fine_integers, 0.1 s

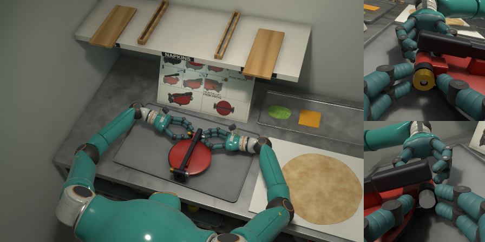R 556 6 44, -2 99 -15, 97 -2 -23, 24, tips 0 -21 145, 12 20 146, -12 20 147. L 558 86 44, -4 -97 -23, -99 0 15, 26, tips 0 22 145, 12 -21 146, -12 -21 147. Base. Camera -347 -330 1374, 56 27 -78, 35 -93 -7
55617,636,4371,-14185,-11363,-9559,2438,0,-2114,14525,1151,2036,14614,-1152,2032,14674,55783,8613,4393,14304,-12779,9607,2625,0,2211,14511,1151,-2098,14630,-1151,-2150,14685,0,0,0

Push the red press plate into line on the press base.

55631,381,4521,-14186,-11361,-9563,2510,0,-2144,14522,1152,2089,14614,-1152,2006,14690,55734,8807,4442,14305,-12778,9605,2649,0,2223,14508,1151,-2111,14624,-1151,-2091,14679,3,0,-1
